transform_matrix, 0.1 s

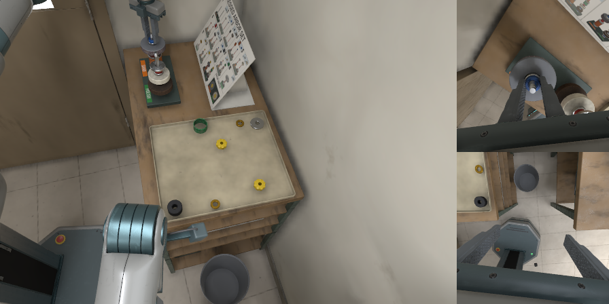R 507 -125 342, 0 0 -100, 0 -100 0, 128. L 424 793 176, 0 0 -100, 84 -54 0, 28. Base. Camera 589 -253 1020, 11 51 -85, 99 -7 8
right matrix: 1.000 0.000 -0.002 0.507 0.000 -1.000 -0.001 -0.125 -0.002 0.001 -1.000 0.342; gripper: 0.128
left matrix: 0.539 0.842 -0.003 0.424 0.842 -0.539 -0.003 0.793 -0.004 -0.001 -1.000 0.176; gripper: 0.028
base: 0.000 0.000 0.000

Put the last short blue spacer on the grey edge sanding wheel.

left matrix: 0.539 0.843 -0.003 0.424 0.843 -0.539 -0.003 0.793 -0.004 -0.001 -1.000 0.176; gripper: 0.020
